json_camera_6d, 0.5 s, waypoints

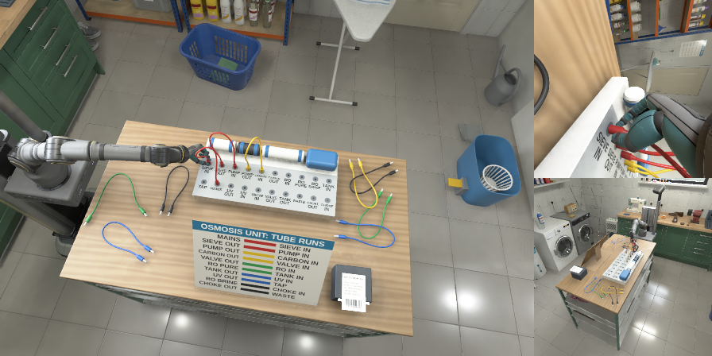R -233 -67 1294, 57 54 62, 33 -84 43, 3, tips 10 28 104, 13 49 106, 5 38 53. Base. Camera 1191, 2 -45 -89
{"arm": {"position": [-0.233, -0.067, 1.294], "rotation": [-0.751, 0.047, 0.659, 0.326, -0.842, 0.431], "gripper": 0.003, "thumb": [0.010, 0.028, 0.104], "index": [0.013, 0.049, 0.106], "middle": [0.005, 0.038, 0.053]}, "base": [0.000, 0.000, 0.000]}

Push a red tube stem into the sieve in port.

{"arm": {"position": [-0.232, -0.063, 1.297], "rotation": [-0.753, 0.049, 0.657, 0.325, -0.840, 0.435], "gripper": 0.015, "thumb": [0.011, 0.019, 0.104], "index": [0.013, 0.060, 0.105], "middle": [0.005, 0.037, 0.055]}, "base": [0.000, 0.000, 0.000]}
